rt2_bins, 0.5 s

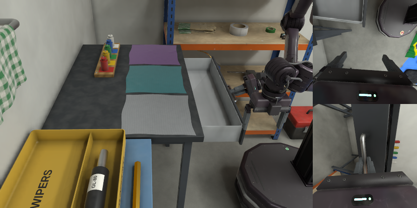R 366 -139 714, 91 -2 -42, 42 -1 91, 12. L 401 259 846, 0 0 -100, -100 0 0, 110. Base. Camera 803 921 1422, -5 -81 -58, -100 5 1

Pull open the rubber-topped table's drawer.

0 123 128 128 128 128 128 255 128 128 128 128 128 128 0 128 128 128
